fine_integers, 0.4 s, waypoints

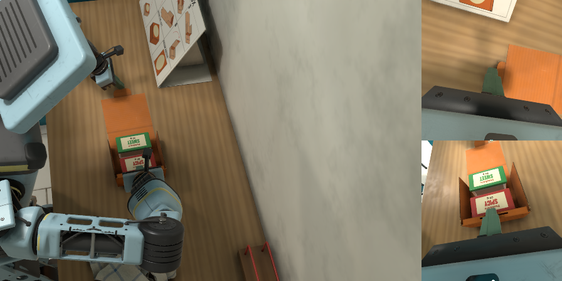R 389 6 847, 4 71 -70, 100 -6 0, 0. L 407 365 804, 47 -3 -88, -8 -100 -1, 0. Base. Camera 246 -793 2281, 22 49 -84, 95 -30 7
38887,569,84698,-18134,-17079,-7633,0,40654,36533,80423,30320,-1286,7655,0,0,0,0

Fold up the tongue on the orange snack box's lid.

38975,424,84045,-18297,-17117,-7533,59,40549,34276,81288,30279,-1306,7612,0,8,1,0
